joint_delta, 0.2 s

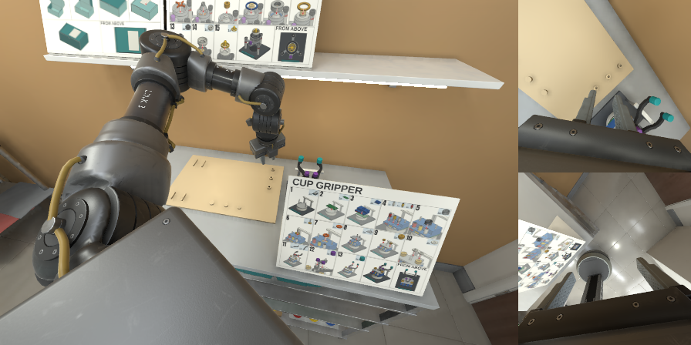R joints 134 30 -119 93 -84 36 145, 528 -289 376, 0 0 -100, 0 -100 0, 110. L joints 114 50 -122 113 -74 -10 39, 530 411 178, 27 19 -95, 91 -37 18, 31. Torso joints 818. Base. Head 44 44. Camera 110 56 638, 52 49 -70, 69 -73 0

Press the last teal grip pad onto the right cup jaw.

done
